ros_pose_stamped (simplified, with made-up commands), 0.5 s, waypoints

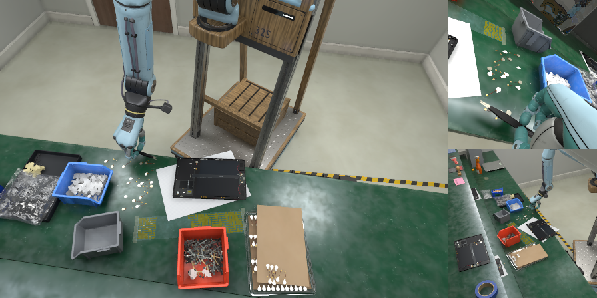R 730 -23 23, 0 0 -100, 98 19 0, 0, tips 18 37 106, 19 55 107, 6 44 64, -10 42 58, -22 41 52. Camera 1018 480 765, -51 -30 -80, -56 83 4
pose: {position: {x: 0.7301, y: -0.0234, z: 0.0230}, orientation: {x: -0.636, y: -0.772, z: 0.000, w: 0.002}}
gripper: {position: 0.0000}
thumb: {thumb_x: 0.0176, thumb_y: 0.0367, thumb_z: 0.1062}
index: {index_x: 0.0188, index_y: 0.0551, index_z: 0.1070}
middle: {middle_x: 0.0065, middle_y: 0.0445, middle_z: 0.0642}
ring: {ring_x: -0.0104, ring_y: 0.0416, ring_z: 0.0578}
little: {little_x: -0.0217, little_y: 0.0411, little_z: 0.0524}

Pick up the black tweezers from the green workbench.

pose: {position: {x: 0.7215, y: -0.0288, z: 0.0230}, orientation: {x: -0.839, y: -0.544, z: 0.000, w: -0.001}}
gripper: {position: 0.0004}
thumb: {thumb_x: 0.0178, thumb_y: 0.0397, thumb_z: 0.1048}
index: {index_x: 0.0188, index_y: 0.0526, index_z: 0.1058}
middle: {middle_x: 0.0065, middle_y: 0.0445, middle_z: 0.0641}
ring: {ring_x: -0.0106, ring_y: 0.0418, ring_z: 0.0575}
little: {little_x: -0.0212, little_y: 0.0406, little_z: 0.0526}
